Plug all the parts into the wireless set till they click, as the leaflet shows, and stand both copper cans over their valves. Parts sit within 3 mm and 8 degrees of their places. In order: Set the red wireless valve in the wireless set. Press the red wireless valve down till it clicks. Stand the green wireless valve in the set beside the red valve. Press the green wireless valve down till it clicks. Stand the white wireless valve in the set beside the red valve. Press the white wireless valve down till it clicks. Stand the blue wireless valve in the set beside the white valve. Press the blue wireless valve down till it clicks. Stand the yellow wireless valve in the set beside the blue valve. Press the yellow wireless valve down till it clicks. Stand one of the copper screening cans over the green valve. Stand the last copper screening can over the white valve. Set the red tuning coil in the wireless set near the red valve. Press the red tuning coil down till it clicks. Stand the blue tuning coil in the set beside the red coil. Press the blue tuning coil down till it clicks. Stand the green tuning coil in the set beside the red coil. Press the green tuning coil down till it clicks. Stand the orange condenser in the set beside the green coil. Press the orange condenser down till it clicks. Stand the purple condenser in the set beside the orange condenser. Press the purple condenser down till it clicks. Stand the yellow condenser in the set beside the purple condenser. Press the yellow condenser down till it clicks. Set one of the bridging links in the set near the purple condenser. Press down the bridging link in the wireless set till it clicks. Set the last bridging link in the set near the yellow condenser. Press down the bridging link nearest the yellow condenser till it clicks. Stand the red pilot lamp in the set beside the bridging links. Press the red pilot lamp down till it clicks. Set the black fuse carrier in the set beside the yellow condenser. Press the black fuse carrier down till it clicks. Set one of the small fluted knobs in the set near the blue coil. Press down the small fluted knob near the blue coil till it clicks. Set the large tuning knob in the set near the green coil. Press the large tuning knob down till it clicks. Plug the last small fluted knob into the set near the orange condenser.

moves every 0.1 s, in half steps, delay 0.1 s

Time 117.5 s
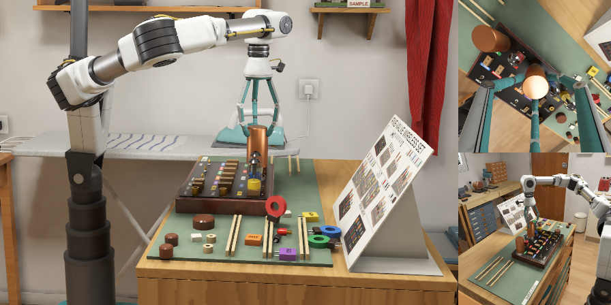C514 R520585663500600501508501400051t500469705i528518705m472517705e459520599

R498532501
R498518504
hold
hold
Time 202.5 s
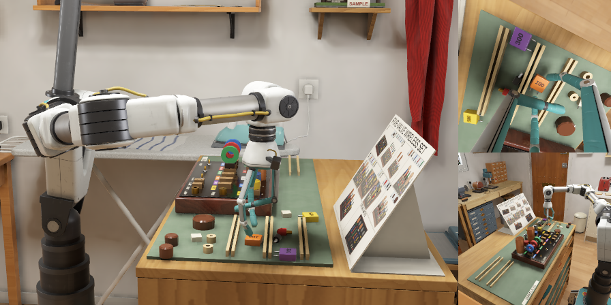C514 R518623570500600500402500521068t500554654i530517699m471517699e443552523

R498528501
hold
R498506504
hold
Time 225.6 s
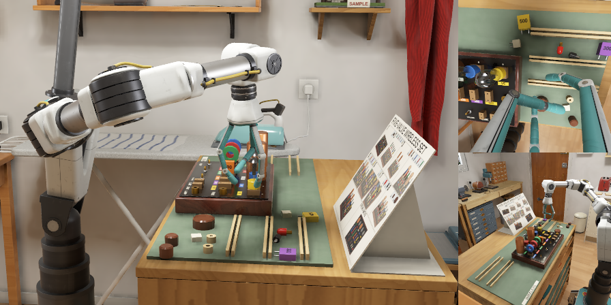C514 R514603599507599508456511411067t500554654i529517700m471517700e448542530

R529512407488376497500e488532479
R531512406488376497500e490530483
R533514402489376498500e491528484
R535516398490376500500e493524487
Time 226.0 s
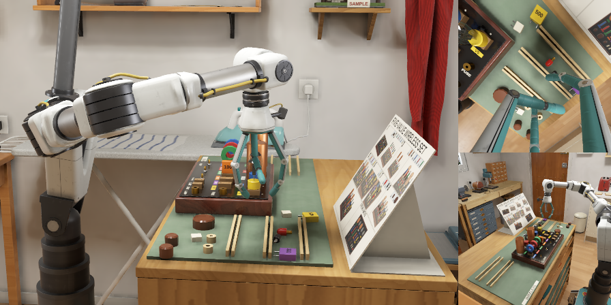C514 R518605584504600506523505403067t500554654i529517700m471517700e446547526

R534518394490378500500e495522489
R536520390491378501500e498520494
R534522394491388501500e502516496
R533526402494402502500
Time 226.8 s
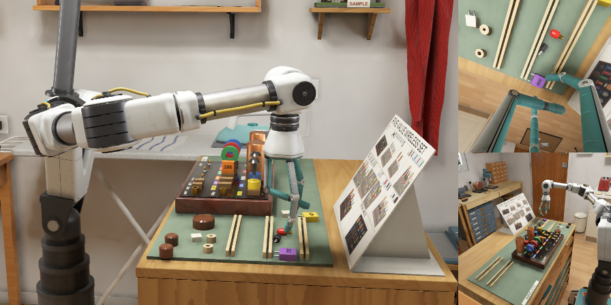C514 R528613552500600501598501481067t500554654i529517700m471517700e445553524

hold
hold
R498498504
hold
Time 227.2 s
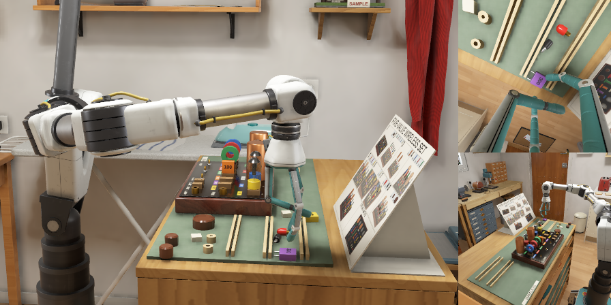C514 R529617551500600500599500486067t500554654i529517700m471517700e445555523

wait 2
R498504504
R498512504
R497526502
R497534502
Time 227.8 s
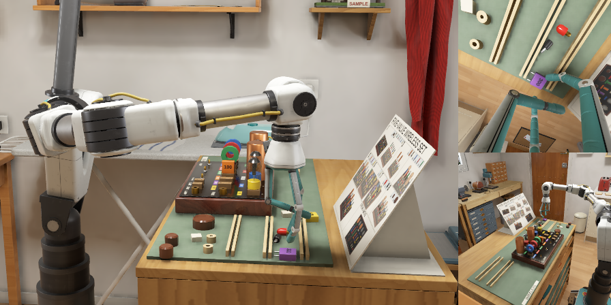C514 R529618551500600500599500486067t500554654i529517700m471517700e445555523

R498542501
R497542502
R497538502
R500528503
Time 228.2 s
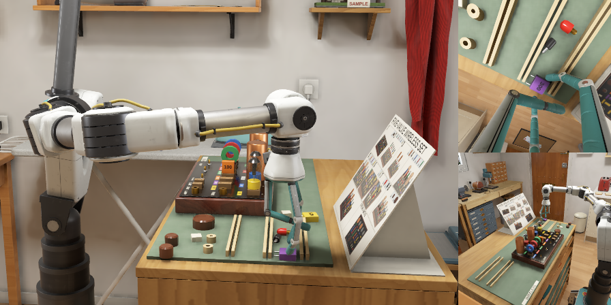C514 R529625551500600500599500486067t500554654i529517700m471517700e445558523

hold
hold
R497500502
R497498502
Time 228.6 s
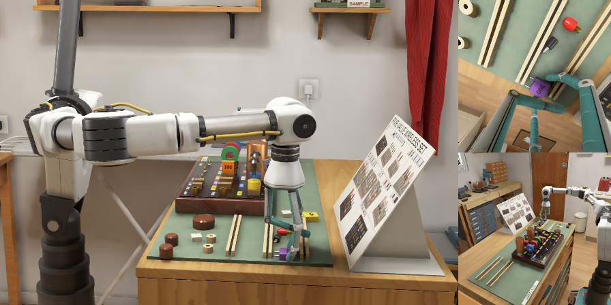C514 R529628551500600500599500486067t500554654i529517700m471517700e445559522

hold
hold
Ri483490500m517490500
Rm517491501
Ri482490500m517491500
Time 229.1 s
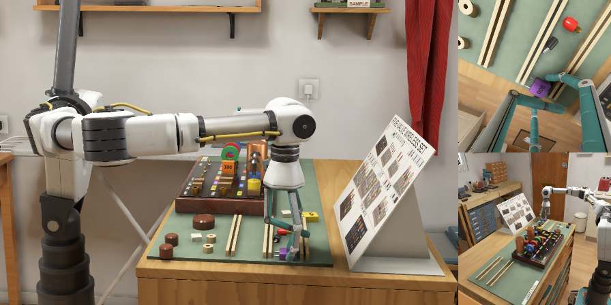C514 R529628551500600500599500486063t500554654i526515700m474515700e444559522

Ri479490498m520492499
Ri477491496m523492497
Ri477492495m523493496
Ri478494494m523494495
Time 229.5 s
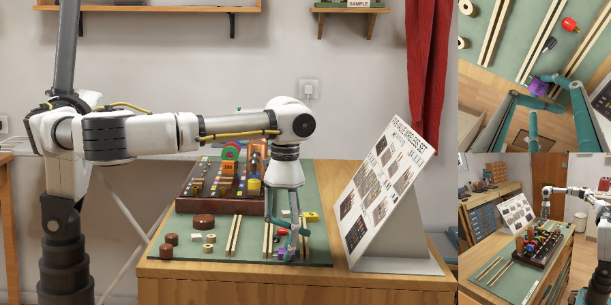C514 R529628551500600500599500486054t500554654i521508704m478509704e444559522

Ri478496494
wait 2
R497482502
R496464505501504502500
R500446517500508500500
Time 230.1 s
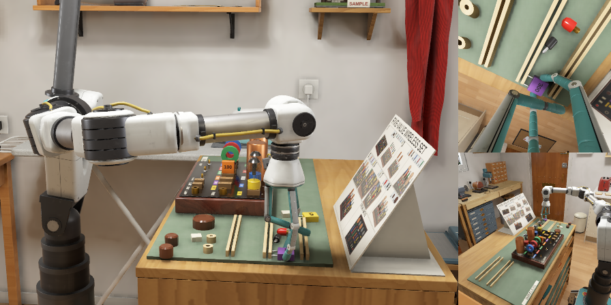C514 R529627551500600500599500486053t500554654i521507704m478509705e444559522

R505440538500514500500
R514448574500524500500e534472530
R523458607500532500500
R531468638501542502500
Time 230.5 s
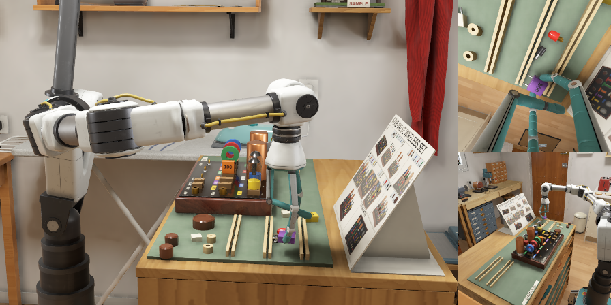C514 R531618558500600500597500477053t500554654i521507704m478508705e447556525

R533474656501550502500
R536480666501556502500
R537484671502560499500e582480589
R538488672502562499500e581480599
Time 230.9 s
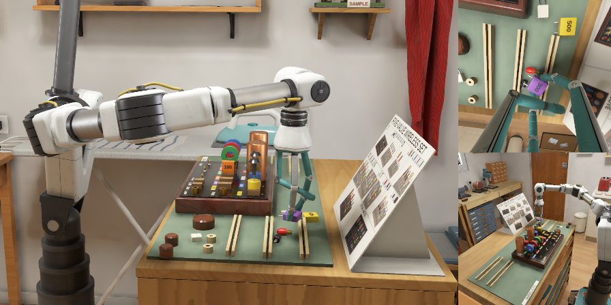C514 R536615582499600501587501451053t500554654i521507704m478508705e459551535

R537490671502562499500e575480604
R538494670500562500500
R536496669500560500500
R535502665500554500500
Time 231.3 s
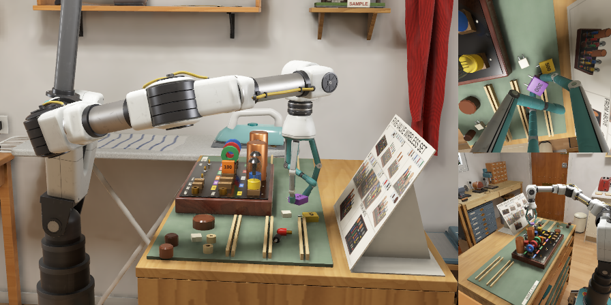C514 R543614609499600501566501425053t500554654i521507704m478508705e471548552

R532506654502546499500
R527514626502536499500
R519524595502526499500
R511538556502516499500
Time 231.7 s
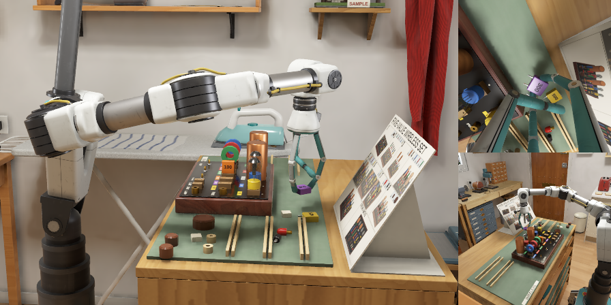C514 R549615633499600501545502411053t500554654i521507704m478508705e481548572

R505544528
R500534510
R498520504
hold
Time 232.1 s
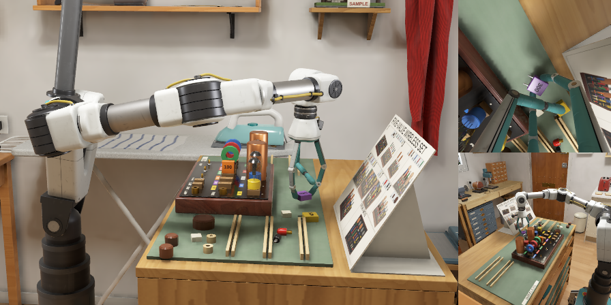C514 R550622638499600502540502408053t500554654i521507704m478508705e484551577

hold
R498498501500502500500
hold
hold
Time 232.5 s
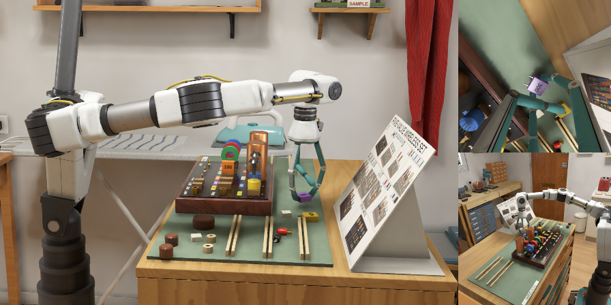C514 R550622638500600502540502408053t500554654i521507704m478508705e484552577

hold
R497500502
R498502501498498501500
R497508500
R497512500497498502500
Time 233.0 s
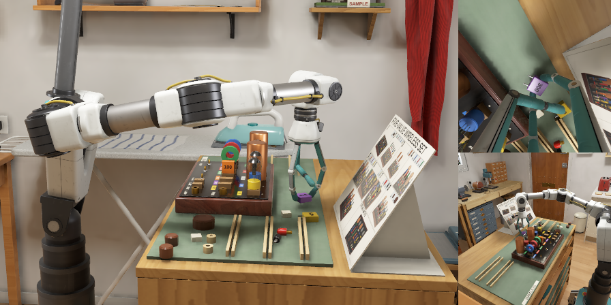C514 R550623638499600502540502408053t500554654i521507704m478508705e484552577

R498514501497498502500
R498516501
R498514501
R498510501
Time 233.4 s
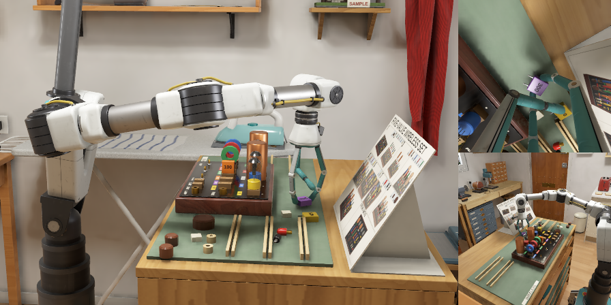C514 R550625638498600501541501409053t500554654i521507704m478508705e484553578

hold
hold
hold
Ri509505500m492504500
R497498502i517510500m487508500
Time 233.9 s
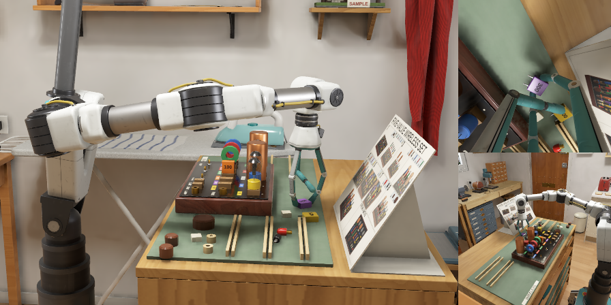C514 R550626637498600501541501409053t500554654i521507704m478508705e485554578

Ri520511499m482510499
Ri511507498m491506498
Ri497501497m502501497
Ri491499497m508499497
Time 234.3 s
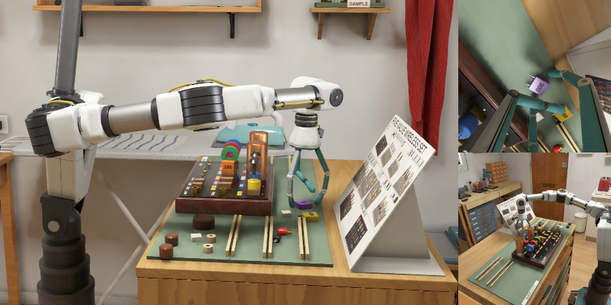C514 R550627637498600501541501409079t500554654i539518703m463517704e485554578

Ri492499498
Rm503500498
hold
Rm501501499
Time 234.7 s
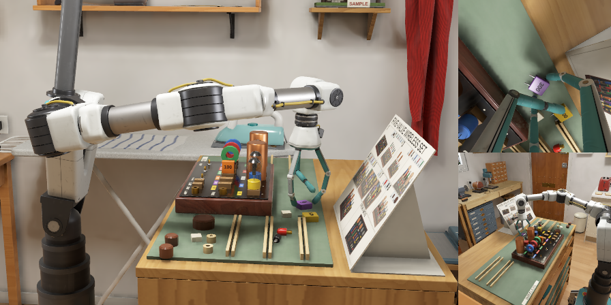C514 R550627637498600501541501409068t500554654i530517700m471516700e485554578

Ri499500499
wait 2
R498484501502500503500
R500468500508500504500
R502452496521500509500
R503444490535502514500
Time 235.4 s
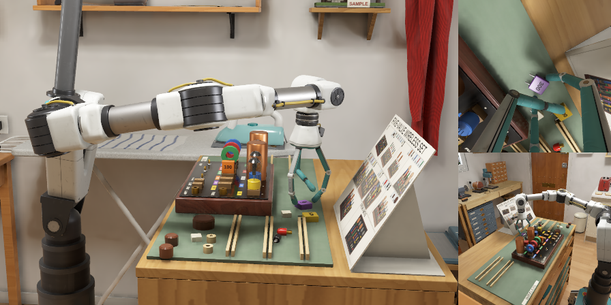C514 R550625637497600502541503409067t500554654i529517699m472517700e484554578

R508444480548502519500
R510446473555504522500
R512452469553504519500
R511462470544502517500
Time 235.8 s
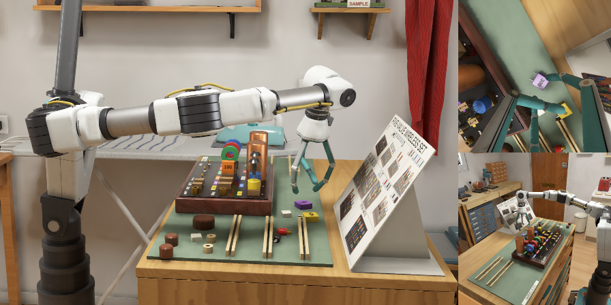C514 R551616636488596524538527412067t500554654i529517699m472517700e483557572

R508480477537502513500
R503500488527500510500
R499520498517500507500
R496530505511500505500
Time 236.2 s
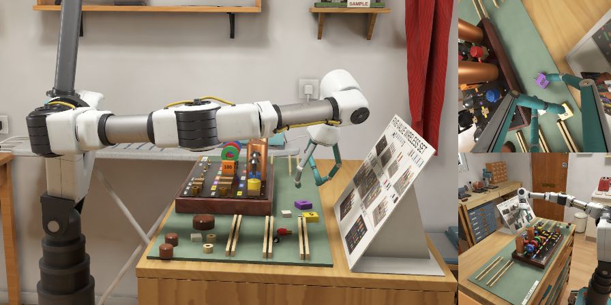C514 R552612633481587546534550420067t500554654i529517699m472517700e483564569

R496524508
hold
hold
R497500502
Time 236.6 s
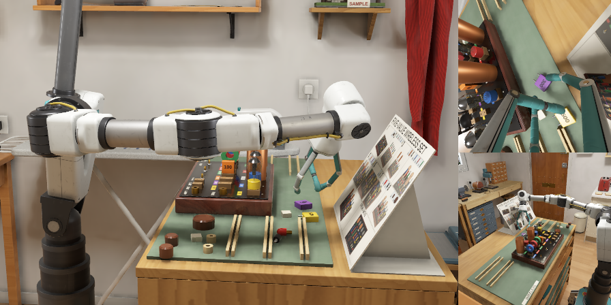C514 R552615634479584550533554423067t500554654i529517699m472517700e483567568

hold
hold
R497498502
hold
R495498504
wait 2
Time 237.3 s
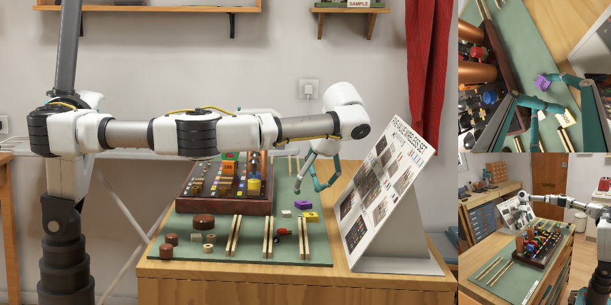C514 R552616634479584550533554423067t500554654i529517699m472517700e483568568

hold
R497504502
R496512505501500502500
R494524509
R494532512
